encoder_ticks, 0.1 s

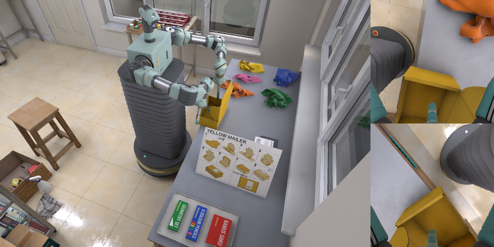R joints 94 20 -116 112 125 -96 7, 371 -121 877, -20 -24 -95, -37 91 -16, 142, tips 0 -109 127, 95 55 129, -96 55 129. L joints 73 34 -86 110 122 -134 -13, 438 200 878, -4 27 -96, 74 65 16, 142, tips 0 103 132, 89 -51 133, -90 -52 133. Torso joints 386. Base. Camera 752 -1170 2036, -27 61 -75, 93 37 -3
3112,2278,733,3319,3471,953,2124,142,0,-109,127,95,55,129,-96,55,129,2873,2438,1073,3305,3434,528,1902,142,0,103,132,89,-51,133,-90,-52,133,386,0,0,2048

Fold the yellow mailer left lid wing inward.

3077,2229,724,3252,3469,951,2114,142,0,-109,127,95,55,129,-96,56,129,2833,2565,1150,3312,3406,581,1849,142,0,103,132,89,-52,133,-90,-52,133,385,0,0,2048
